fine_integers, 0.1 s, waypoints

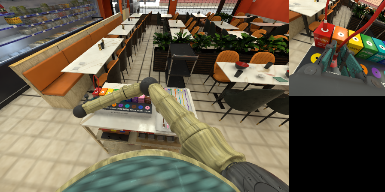R 793 260 1036, 86 -26 -44, -29 -96 0, 14. Base. Head -11 46. Camera 129 -16 1688, 68 -14 -72, -19 -98 0
79314,26043,103611,25201,-3788,15649,1402,0,0,0,-1959,8012

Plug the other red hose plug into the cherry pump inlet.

79278,26072,103426,25312,-3644,15531,5,9,0,1,-1806,7962
